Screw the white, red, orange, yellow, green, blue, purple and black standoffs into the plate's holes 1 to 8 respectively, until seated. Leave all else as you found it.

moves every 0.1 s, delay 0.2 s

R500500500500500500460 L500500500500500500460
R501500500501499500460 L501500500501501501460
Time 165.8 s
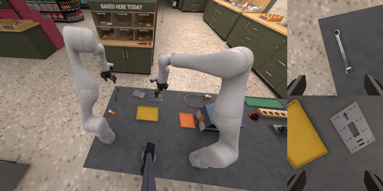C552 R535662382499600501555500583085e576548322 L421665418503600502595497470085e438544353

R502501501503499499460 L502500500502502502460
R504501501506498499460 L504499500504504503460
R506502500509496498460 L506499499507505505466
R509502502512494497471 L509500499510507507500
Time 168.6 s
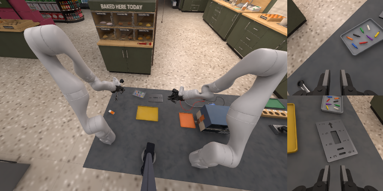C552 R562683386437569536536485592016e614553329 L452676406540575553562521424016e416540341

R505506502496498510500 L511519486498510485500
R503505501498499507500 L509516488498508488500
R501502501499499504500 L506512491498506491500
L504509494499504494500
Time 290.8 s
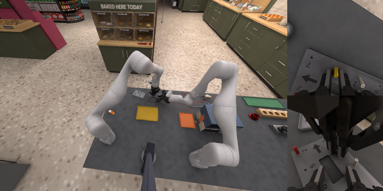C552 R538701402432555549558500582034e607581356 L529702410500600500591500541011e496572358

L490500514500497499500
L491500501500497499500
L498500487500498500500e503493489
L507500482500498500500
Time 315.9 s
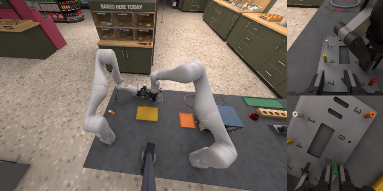C552 R526702392500600500548500413011e555571340 L517702407586551501502500400034e441584393

R515500511500498499500
R502500509500498499500
R489500501500497500500
R483500491499497500500
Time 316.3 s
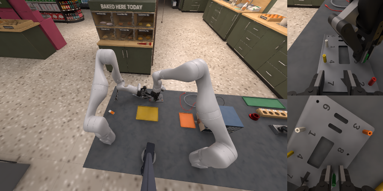C552 R531702395500600501552501415011e558570341 L517702407586551501502500400034e441584393

R487500488500497500500
R500500490500497500500
R514500500500497500500
R518500510500497500500
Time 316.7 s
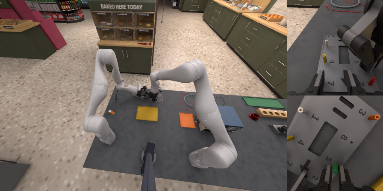C552 R526702391500600500556500417011e556571340 L517702407586551502502500400034e441584393

R513501512500498500500
R500501508499498500500
R487501499500497500500
R484500491500497499500
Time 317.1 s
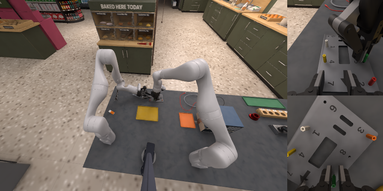C552 R531702395500600500560501420011e559570341 L517702407586551501502500400034e441584393

R490500487500497500500
R501499490500497500500
R512499501500497500500
R516500510500497500500
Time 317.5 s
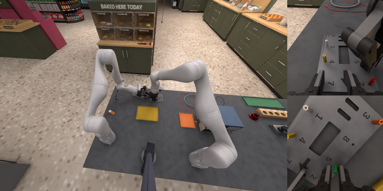C552 R527702391500600500563500423011e557571340 L517702407586551501502500400034e441584393

R512501513500498500500
R500502509499498500500
R488501499500497500500
R485500489500497500500
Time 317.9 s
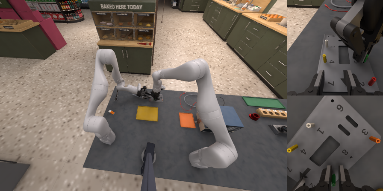C552 R531702395500600500567500425011e560571342 L517702407586551501502500400034e441584393

R490500487500497500500
R501499490500497500500
R513500502500497500500
R516500513500497500500
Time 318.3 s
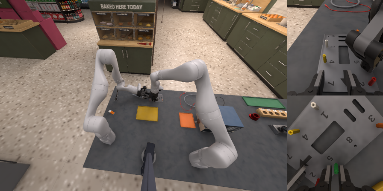C552 R526702391500600500570500429011e558571341 L517702407586551501502500400034e441584393

R511501514500498499500
R498502508500497500500
R488501497500497500500
R486500488500497500500
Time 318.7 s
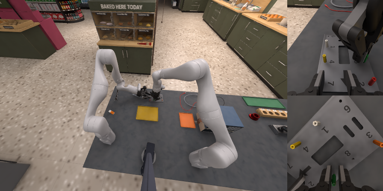C552 R530702395500600500573500432011e560571342 L517702407586551501502500400034e441584393

R491500486500497500500
R503499491500497500500
R512500503500497500500
R515500514500497500500
